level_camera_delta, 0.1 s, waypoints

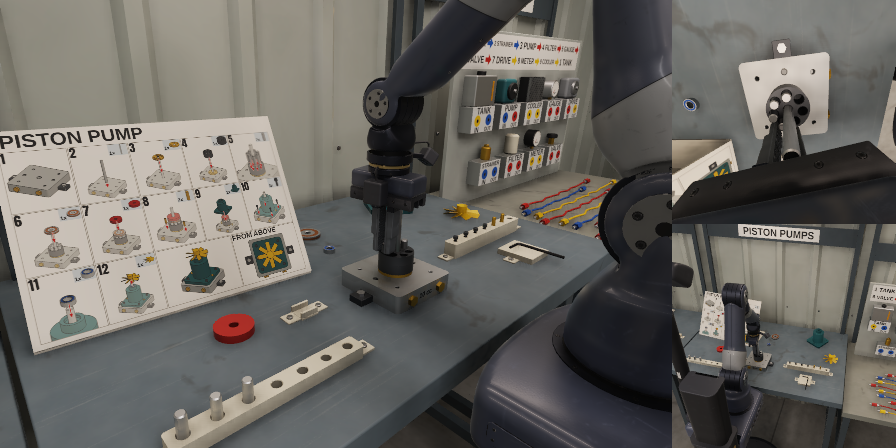R 82 270 647, -1 100 0, 78 1 -63, 10. Base. Camera 352, 0 34 94, 100 -1 0

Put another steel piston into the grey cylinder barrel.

R500500500499500499506 B500500500
